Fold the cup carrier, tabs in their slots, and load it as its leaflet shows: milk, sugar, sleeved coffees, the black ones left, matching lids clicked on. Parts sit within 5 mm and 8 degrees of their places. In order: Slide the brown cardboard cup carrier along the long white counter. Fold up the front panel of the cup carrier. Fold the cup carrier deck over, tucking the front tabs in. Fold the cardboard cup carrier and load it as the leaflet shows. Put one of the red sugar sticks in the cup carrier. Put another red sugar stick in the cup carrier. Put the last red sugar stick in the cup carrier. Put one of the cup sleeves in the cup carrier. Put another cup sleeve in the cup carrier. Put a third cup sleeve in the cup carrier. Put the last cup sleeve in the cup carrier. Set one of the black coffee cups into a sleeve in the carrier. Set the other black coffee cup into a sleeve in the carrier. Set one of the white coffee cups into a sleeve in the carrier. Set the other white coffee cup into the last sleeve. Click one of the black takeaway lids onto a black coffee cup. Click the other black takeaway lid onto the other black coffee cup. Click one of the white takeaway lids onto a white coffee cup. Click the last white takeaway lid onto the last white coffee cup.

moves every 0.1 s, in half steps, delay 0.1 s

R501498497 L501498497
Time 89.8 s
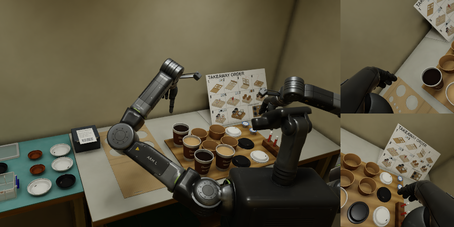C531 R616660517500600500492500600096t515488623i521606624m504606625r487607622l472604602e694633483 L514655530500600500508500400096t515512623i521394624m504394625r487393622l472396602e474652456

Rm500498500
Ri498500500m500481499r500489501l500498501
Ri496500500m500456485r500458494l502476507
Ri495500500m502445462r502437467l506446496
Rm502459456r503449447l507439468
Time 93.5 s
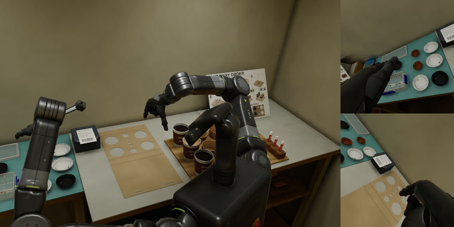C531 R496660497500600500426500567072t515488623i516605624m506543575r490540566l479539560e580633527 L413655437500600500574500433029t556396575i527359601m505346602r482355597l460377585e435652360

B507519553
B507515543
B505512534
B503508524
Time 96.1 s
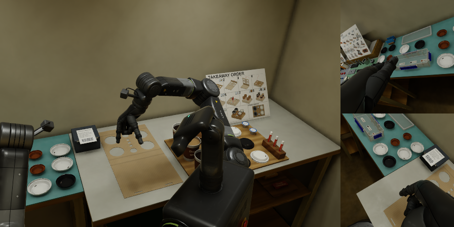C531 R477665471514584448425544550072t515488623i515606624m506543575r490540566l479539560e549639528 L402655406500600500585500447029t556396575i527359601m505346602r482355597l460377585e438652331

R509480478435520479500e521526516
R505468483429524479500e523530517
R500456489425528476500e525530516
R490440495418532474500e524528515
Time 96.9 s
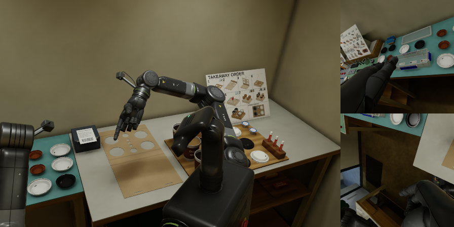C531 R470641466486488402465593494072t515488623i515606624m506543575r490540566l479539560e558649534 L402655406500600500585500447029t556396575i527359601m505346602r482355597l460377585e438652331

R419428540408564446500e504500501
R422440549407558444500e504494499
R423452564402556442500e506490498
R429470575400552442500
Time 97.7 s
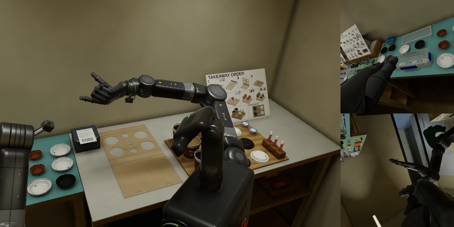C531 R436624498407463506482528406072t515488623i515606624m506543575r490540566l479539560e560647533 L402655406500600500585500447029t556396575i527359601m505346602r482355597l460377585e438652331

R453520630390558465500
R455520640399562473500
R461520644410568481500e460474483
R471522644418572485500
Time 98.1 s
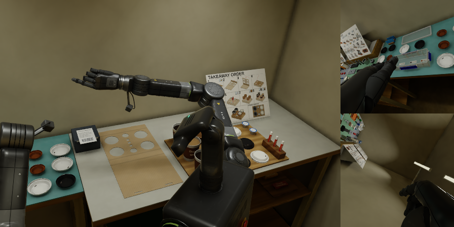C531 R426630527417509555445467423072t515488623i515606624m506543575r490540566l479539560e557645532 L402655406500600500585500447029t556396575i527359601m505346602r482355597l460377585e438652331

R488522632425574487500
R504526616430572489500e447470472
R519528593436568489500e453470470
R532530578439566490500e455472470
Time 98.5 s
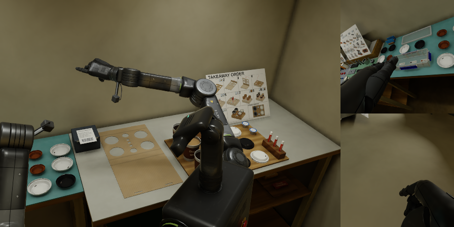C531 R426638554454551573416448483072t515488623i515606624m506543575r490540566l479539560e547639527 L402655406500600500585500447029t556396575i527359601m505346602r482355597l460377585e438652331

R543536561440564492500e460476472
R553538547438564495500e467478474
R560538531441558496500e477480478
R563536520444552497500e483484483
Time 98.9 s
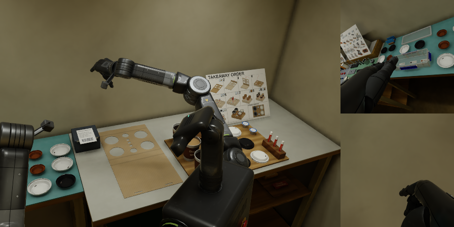C531 R436648565487582556420458543072t515488623i515606624m506543575r490540566l479539560e540634522 L402655406500600500585500447029t556396575i527359601m505346602r482355597l460377585e438652331

R560534512448546498500e487488488
R556528507453542498500e490492491
R549524501458538500500e494494494
R544520497462534501500e495494493
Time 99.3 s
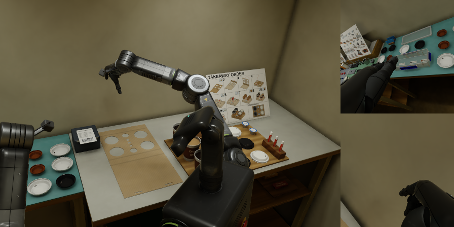C531 R448656567501597525439481577072t515488623i515606624m506543575r490540566l479539560e538632520 L402655406500600500585500447029t556396575i527359601m505346602r482355597l460377585e438652331

R538514495468528501500e494494496
R531508493472522499500e496496495
R527506492477518500500e497498497
R521504493483514500500e497498497
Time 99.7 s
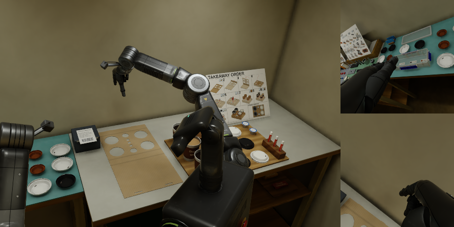C531 R455659565503600502455499589072t515488623i515606624m506543575r490540566l479539560e539631519 L402655406500600500585500447029t556396575i527359601m505346602r482355597l460377585e438652331

R517502494487510500500
R511498496491506499500
R506498498496504499500
R502500499
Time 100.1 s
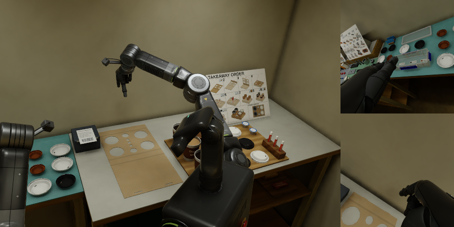C531 R457660564503600494461507592072t515488623i515606624m506543575r490540566l479539560e539630519 L402655406500600500585500447029t556396575i527359601m505346602r482355597l460377585e438652331

hold
hold
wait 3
R506496498
hold
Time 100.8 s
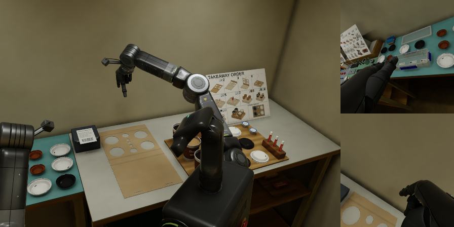C531 R457660564503600493461507592072t515488623i515606624m506543575r490540566l479539560e538630519 L402655406500600500585500447029t556396575i527359601m505346602r482355597l460377585e438652331

hold
hold
R501504502t500504501i500497501 L508504510500508500500
R501510502t500509501i500491501 L514512521500516500500
R499520504t500511501i500489501 L521520535500524500500
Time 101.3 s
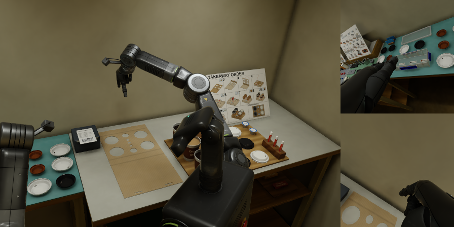C531 R458660564503600493461507592071t515489623i515605624m506543575r490540566l479539560e539630519 L402655407500600500584500446029t556396575i527359601m505346602r482355597l460377585e438652331

R500524506t500512500i500488499 L526522542502530499500
R501528508500498500500t500511495i500487490 L530526549502536499500
R501530508t500512489i500486484 L531528550502538499500
R499532509t501512486i500491489 L532530552500540500500
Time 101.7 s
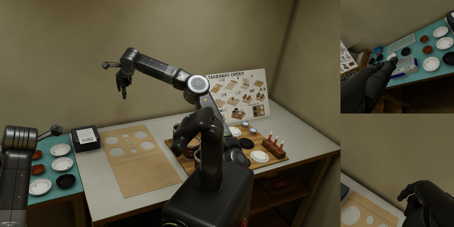C531 R457665565503600493461507592047t515504624i516588623m506543575r490540566l479539560e539633521 L406660415501600500572500430029t556396575i527359601m505346602r482355597l460377585e436655333

R499532509t500510497i500494501m500500498r500501499l500500498 L532530552502540499500
R498530507t499500497i500500497m500500499r500501500l500500499 L532532554502538499500e490512525
R498530507t499501497i500499499 L532530552501538497500
R501530508t501512493i502489495m500500499r500500498l500500499e498510505 L534530552501538497500
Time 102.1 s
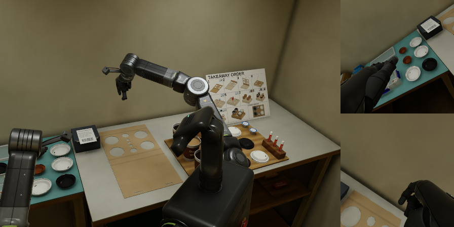C531 R456672567503600493460507592030t515516615i516577614m506543573r490540566l479539559e539636523 L412667426501600501550500413029t556396575i527359601m505346602r482355597l460377585e434658338

R501530508t500499496i500501497m500500501r500499500l500500501e499510504 L531530550502538499500
R500530506t500501500i500498499m501500500l501500500e496512506 L531530550502538499500
R498532507t500495498i499505498m500500501r500500501l500500501e497512503 L532530552502540499500
R498532507500498500500t501498498i500503499e496516506 L532532552502540499500
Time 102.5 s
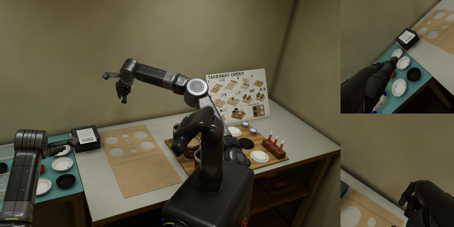C531 R456678569503600493460507592026t515518609i516575609m506543574r490540566l479539559e539638524 L419673437502600501524500403029t556396575i527359601m505346602r482355597l460377585e432661344

R498530507e498516505 L532532552502538499500
R500530506 L531532550500538500500
R500530506 L531532550500538500500
R498530507 L530534549502538499500
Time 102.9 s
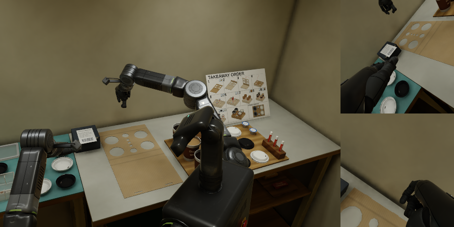C531 R455685570503600493460507591030t516516607i516578608m506543574r490540566l478539560e539641525 L425680447503600500497500400029t556396575i527359601m505346602r482355597l460377585e430665354

R498532505 L530538547502538499500
R498530505 L527540545502540499500
R499530504 L526542544502540499500
R500530506 L526542542502538499500
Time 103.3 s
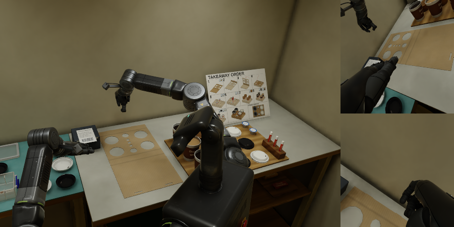C531 R454692572503600493460507591030t516516607i516578608m506543574r490540566l478539560e539644526 L431688458503600500469501405029t556396575i527359601m505346602r482355597l460377585e430670365

R499530504503498501500 L525546540500538500500
R499530504 L524548538500538500500
R499530504 L524550536502538499500
R499530503 L521552535501538497500e516520556
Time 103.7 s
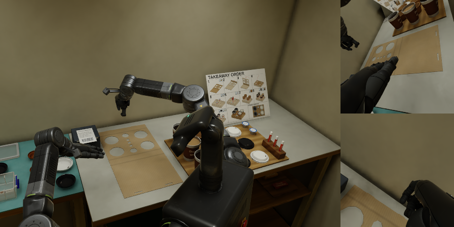C531 R454699574503600494459506591030t516516607i516578608m506543574r490540566l478539560e539647527 L435698467504600499444501417029t556396575i527359601m505346602r482355597l460377585e431676377

R499530503e487512500 L520554533501538497500
R499530503 L519556529502538499500
R499530503 L518558525502538499500
R499532503500498500500 L514560522500538500500
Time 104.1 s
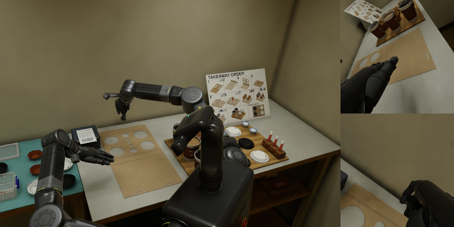C531 R454706575503600494459506591030t516516607i516578608m506543574r490540566l478539560e537649528 L440709474505600499424503435029t556396575i527359601m505346602r482355597l460377585e435680389

R499530503 L514560521500538500500
R499526503 L512554517501528502500
R500522500 L509548512501514502500
R499514498 L507536508
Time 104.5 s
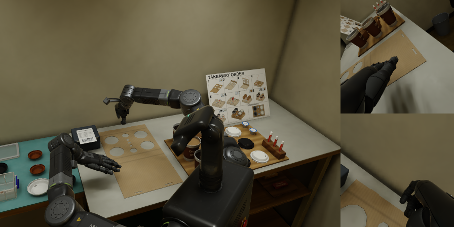C531 R453713576503600494458507591030t516516607i516578608m506543574r490540566l478539560e537653528 L442722479505600498410503456029t556396575i527359601m505346602r482355597l460377585e440684400

R501510497 L506524504502502499500
R501504497 L503512501
R501500497
L501498497
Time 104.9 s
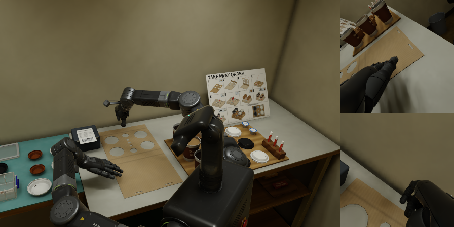C531 R453716577503600494458507591030t516516607i516578608m506543574r490540566l478539560e536655529 L443728480505600498409504458029t556396575i527359601m505346602r482355597l460377585e442687402

hold
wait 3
R501496496 L502496495
L502494495
hold
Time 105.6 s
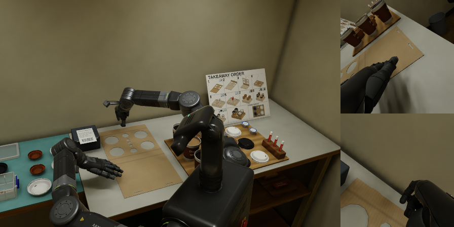C531 R453716576503600494458507591030t516516607i516578608m506543574r490540566l478539560e536655529 L443728480505600498409503458029t556396575i527359601m505346602r482355597l460377585e442687402

R501496496
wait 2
L499524496
L499546496
L499554496
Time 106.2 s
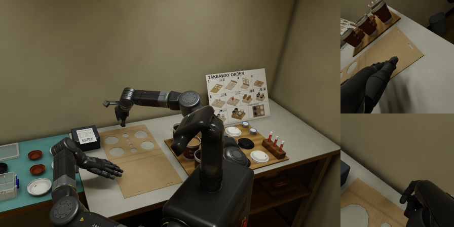C531 R453716576503600494458507591030t516516607i516578608m506543574r490540566l478539560e536655529 L443729480505600498409504458029t556396575i527359601m505346602r482355597l460377585e442687402

L501542497
L501538497
R501498497 L502536495e503510501
R501512497 L510528486e495512487
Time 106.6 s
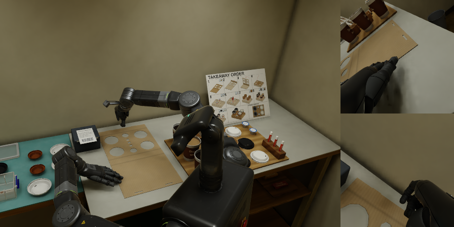C531 R453716576503600494458507591030t516516607i516578608m506543574r490540566l478539560e536655529 L443738480506600499409505458030t556396575i527358599m505344599r482355597l460377585e444692402

R499528498 L516522473i500500499m500504505
R500534500 L526518461
R501534497e493512498 L531516451i502504503r502502503
R501532497 L527514452i503502500r502502503
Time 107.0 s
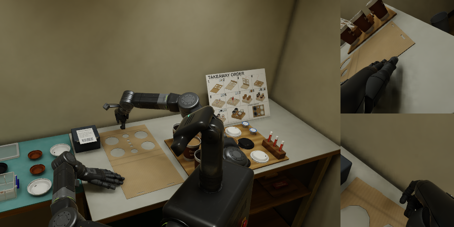C531 R453721576503600494458507591030t516516607i516578608m506543574r490540566l478539560e535657529 L446740477509600501410508457033t556396575i525355595m503342596r481353594l460377585e441695396

R501530496 L519514463i503504503m502506508r502503504
R501520497 L510514480i503503501m502507509r502505506
Li503502500m503508510r503505506
Li502502502r504506507
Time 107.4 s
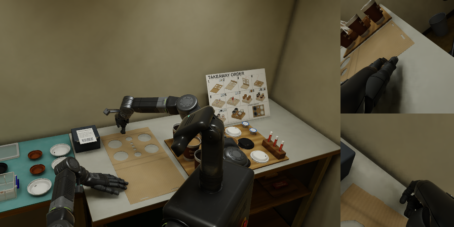C531 R453727576503600494458507591030t516516607i516578608m506543574r490540566l478539560e535659529 L449740471508600501410508457033t556396575i526356594m502341595r481352594l460377585e439698389

Lm504509511r504506508
Li501502503m504510512r504507508
R501504497 L503514490m505511513r504506507
R503522497 Li500502503m505512513r504507508
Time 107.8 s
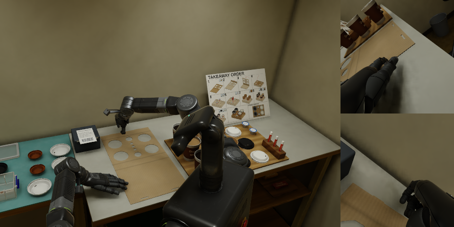C531 R453727576503600494458507591030t516516607i516578608m506543574r490540566l478539560e535659529 L450740471509600502410509457032t556396575i528356595m503342596r481353595l460377585e439698388

R502532495500498500500 Li500499499m505513514r504506507
R502530495 Li500499500m505514514r504507507
R502516495 L500516489i500500501m505515515r504506507
R502510495e499514503 Li499502503m505515515r505507507
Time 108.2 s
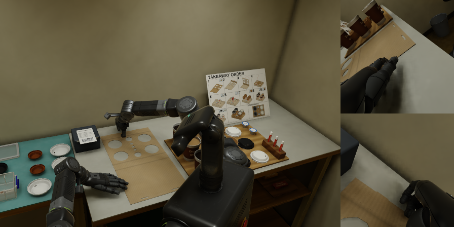C531 R453733576503600494457507590030t516516607i516578608m506543574r490540566l478539560e535662529 L450740471509600502410509457032t556396575i528356595m503343598r482354596l460377585e439698388

R501504496e501514502 Li499501502
Re498510501 Li499501501r505507507
Li499501501m506515515
Lm506516515
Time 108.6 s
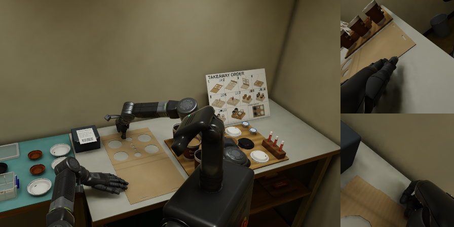C531 R453734576503600494457507590030t516516607i516578608m506543574r490540566l478539560e535664530 L450740471509600502410509457031t556396575i528356596m503344599r482355597l460377585e439698388

Rt500505499i500495500 Lm506516516
Li498501501
Ri500495500 Li498501502m506516516
R501498497t501503500i501495500 Lm506517517
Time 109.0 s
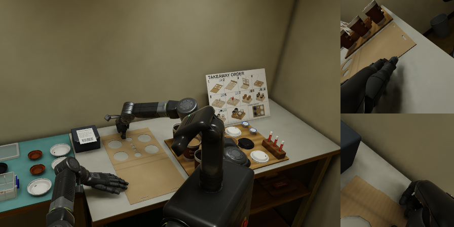C531 R453734576503600494457507590024t516520606i516574608m506543574r490540566l478539560e535664530 L450740471509600502410509457031t556396575i527357597m504344599r483355597l460377585e439698388

Ri501495500 Lm506518517r504506507
Rt500502500i500501500 Li499500500m505519518
Rt500502500i500501500 Li500501501
Rt500503500 Lm504519518
Rt501503500 Li500500499m504520518r502505506
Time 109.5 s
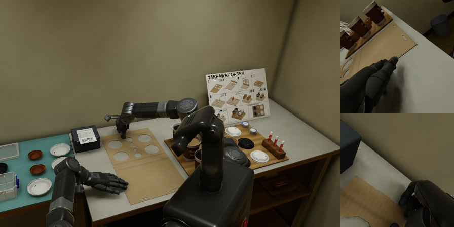C531 R453734576503600494457507590019t517523606i517572607m506543574r490540566l478539560e535664530 L450739471510600502410510457030t556396575i526357597m505345600r484356598l460377585e439698388

Rt501503500 Li500500499r502505505
Rt500503500
Lm504520518
Lr501504504
Rt500501500 Lm504520517
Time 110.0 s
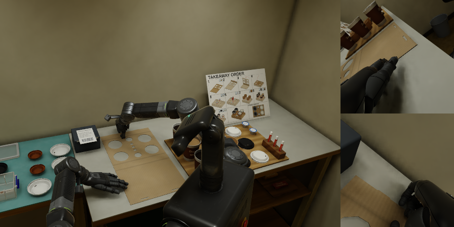C531 R454734576503600494457507590015t517528606i517572608m506543574r490540566l478539560e535664530 L450739471510599503410510457030t556396575i526357597m505346602r484357600l460377585e439698388

Rt500501500 Lr501503503
Rt500501500 Lr501503502
Rt500499500i500498500 Lr501503501
Rt500500499i500496499m500500497r500500497l501501498 Lm503520517r501502501
Lr500502500
Rm500500497r500500497l501500497 Lr500502500
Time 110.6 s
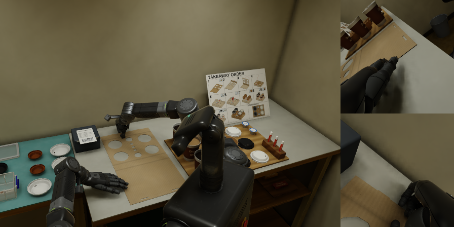C531 R453734576503600494457507590014t517528606i517571607m506544572r490540564l479539558e535664530 L450739471510599503410510457030t556396575i526357597m505346601r483356598l460377585e439698388

Rm500500497r500500497l500500498
Rm500500497r500500497l500500498 Lr500500499
Rm501500497l500500498 Lr500501501
Rt500501500i500497499m500500497r500501498l500501498 Lm504522519r500498498
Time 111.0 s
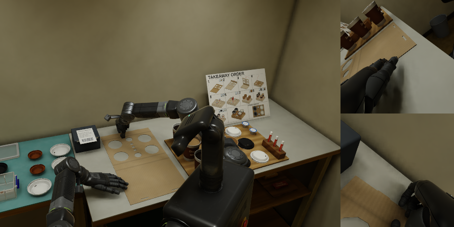C531 R453734576503600494457507590013t517529605i517571607m506544569r490540561l479540556e535664530 L450740471510599502410510457030t556396575i526357597m504345600r483356597l460377585e439698388

Lm504522520r500501503
Lm504523520r500498498
Rr500501499 Lr500499499
Lm504524521r499500500
Lr500502503
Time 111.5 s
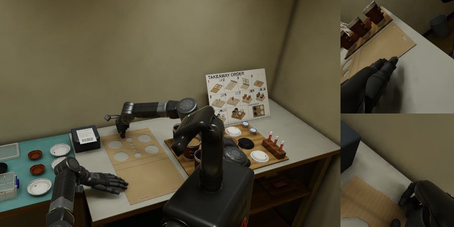C531 R453734576503600494457507590012t517530605i517571607m506544566r490542559l478541554e535664530 L450740471510600502410510457030t556396575i526357596m504345600r482355596l460377585e439698388

Lm504525521r500502503
Lm504525522r500499500
Lm504526522r500499500
Lr500501501
Lr500501501
Lm505527522
hold
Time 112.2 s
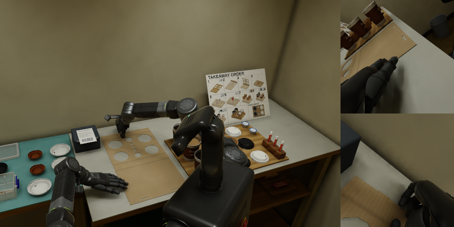C531 R454734576503600494457507590012t517530605i517571607m506544566r490542559l478541554e535664530 L450739471510599502410510457030t556396575i526357596m504346601r482355597l460377585e439698388

Lr500501501
Lm505527522
hold
Lm505528522
hold
hold
hold
Lm505528522
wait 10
R501496496
R501494496
R501490496
R501486496
R501482496
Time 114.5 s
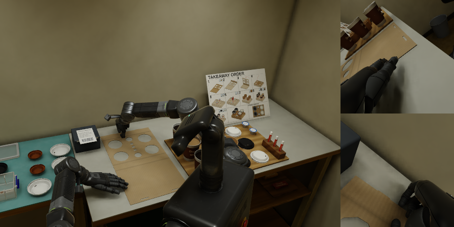C531 R454734576503600494457507590012t517530605i517570607m506544566r490542559l478541554e535664530 L450739471510599502410510458030t556396575i526357596m505346601r482355597l460377585e439698388

R501476496
R500470494 Lm504528522
R502464493
R501456491i500497499
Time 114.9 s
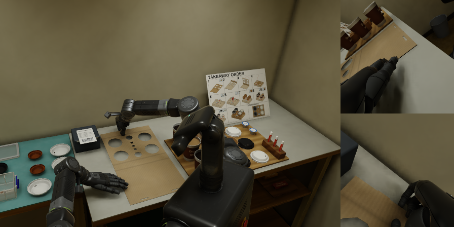C531 R454730576503600494457507590012t517530605i517570607m506544566r490542559l478541554e536662530 L450739471510599502410510458030t556396575i526357596m505346601r482355597l460377585e439698388

R503450490
R505442485
R507436483
R509432478
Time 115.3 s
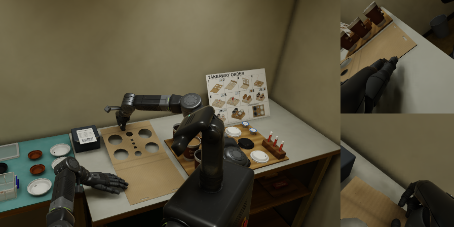C531 R454720574503600494457506590012t517530605i517570607m506544566r490542559l478541554e538657530 L450739471510599502410510458030t556396575i526357596m505346601r482355597l460377585e439698388

R512428474t500501500i500498500e518460498 Le501496508
R516422467t500499501i500499501m500500508r500499507l501498506e526452495 Lm503527521
R519414459t500502501i500496501 Lm502527521
R522416449t500502501r500499506
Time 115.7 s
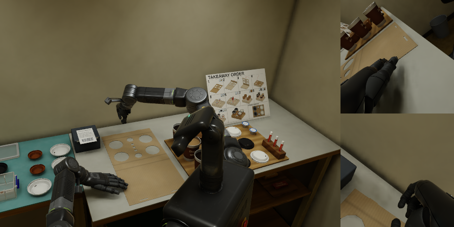C531 R456706569503600494457506590010t517530606i517567607m506543568r490541560l479540555e543649530 L450739471510599503410510458029t556396575i526357596m506347602r482355597l460377585e439698388

R525420444t500503500i500495500l500500501
R529426439t500503500i500495500
R530430436i500495500
R529442439i500495500e529466492 Lm501527521
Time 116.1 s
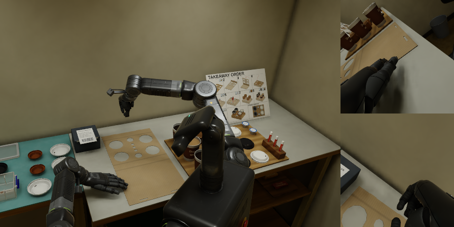C531 R461690558502600495457506590005t517533606i518562608m506543574r490540566l479539560e550641529 L450739471510599503410511458029t556396575i526357596m506347602r482355597l460377585e439698388

R523452447t500495500i499505500 Lm501526521
R508460476t500489501i499511500
R496468506t499485500i498517499
R493482515t498484505i498517505
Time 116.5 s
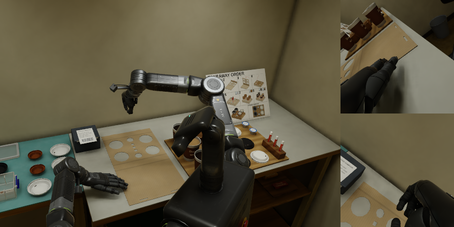C531 R466680549502600495457506590010t517529607i518564608m506543574r490540566l479539560e555636528 L450739471511599503410511458029t556396575i526357596m505347602r482355597l460377585e439698388

Rt498487505i498512505
Lm501526521
hold
hold
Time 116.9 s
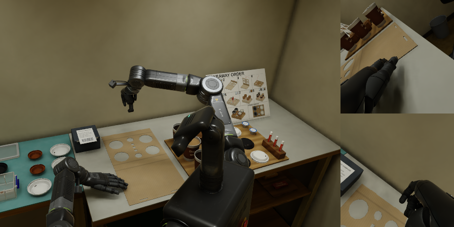C531 R465678551503600494457507590035t515512612i515581613m506544574r490540566l479539560e554636528 L450739471511599503410511458029t556396575i526357596m505347602r482355597l460377585e439698388

R499498498 Lm501526520
hold
R497500499 Lm500525520
hold
hold
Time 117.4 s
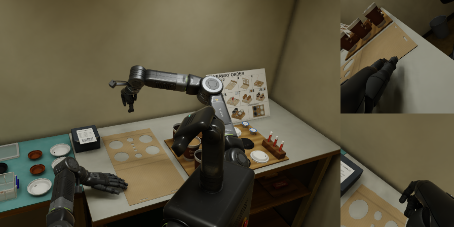C531 R465678551503600494457507590036t515511612i515582613m506544574r490540566l479539560e553636528 L450739471511599503410511458029t556396575i526357596m505347603r482355597l460377585e439698388

R499498498
hold
Lm501524520
R498504505t500503497i500498498
R493516517t500509499i501492499m500500499r500500499l500500499
R486534533t500502497i500498497m501500500r499500500l500501500 Lm501524520
R482548545t501506500i501495499m500500499r500500499
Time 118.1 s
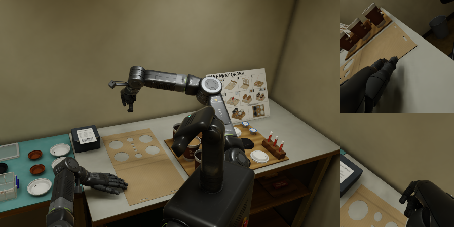C531 R464679553503600494457507590032t515514610i515579612m506544574r490540566l479539559e553637528 L450739471510599503410511458030t556396575i526357596m504347602r482355597l460377585e439698388

R477560555500502500500t501513497i502487496m500500497r500500497l500501498
R472568563t500499501i500500499m500500501r500500501l501500500
R471578566t501507496i501494495m500500499r500500499l501500499e454540502
R474584563t500491498i499509499m500500502r500500502l500500501e456544501 Lm501524520
